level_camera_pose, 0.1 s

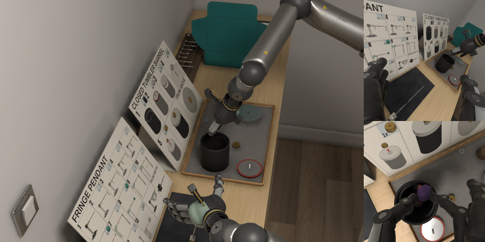R 77 1107 1294, -30 91 28, 60 -5 80, 18, tips 0 -19 145, 23 81 144, 0 16 147, -23 89 140. L 3 1007 915, -29 36 88, 86 -30 41, 126, tips 0 76 145, 23 -74 147, 0 -74 147, -23 -74 147. Base. Camera 1249, -2 64 77, 100 3 0
R519777574470591528560495580018t500500500i500500500m500500500r500500500 L501752479471536588586470541126t500500500i500500500m500500500r500500500 B500500500

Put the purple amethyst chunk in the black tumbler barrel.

R519779569469591527557495582003t500505498m500491497r500501499
